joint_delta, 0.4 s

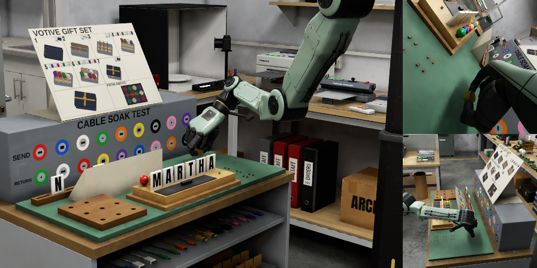R joints 36 33 62 44 -95 -118, 647 -225 46, 34 -1 -94, 17 98 5, 8, tips 22 35 129, 25 74 131, 8 52 80, -14 49 72. Torso joints 727. Base. Camera -462 1568 627, 51 -83 -24, -85 -52 1

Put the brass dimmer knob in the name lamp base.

R489401725514416598492t502513494i502486493m500501496r500502495 B500500500
